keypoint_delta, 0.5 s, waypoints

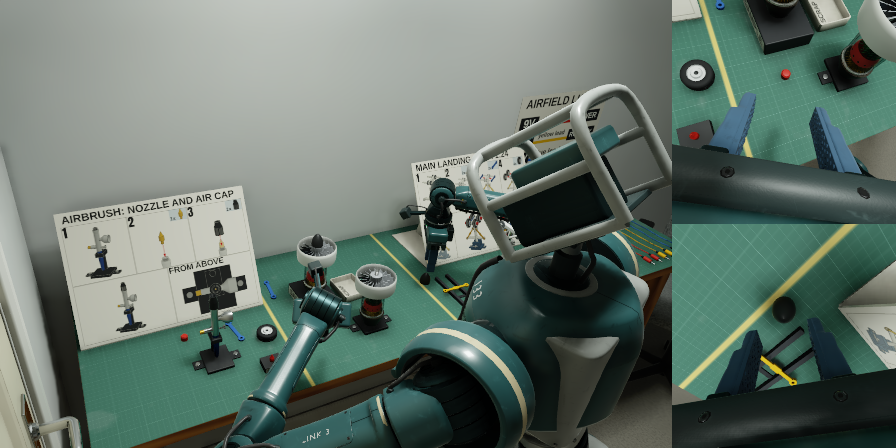R 308 816 1203, 0 100 0, 7 0 100, 44. L 23 760 887, 3 71 70, 100 0 -4, 52. Base. Camera 885, 3 51 86, 100 -7 0

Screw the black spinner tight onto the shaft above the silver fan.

R496553500499501503500500503 L500500500 B500500500
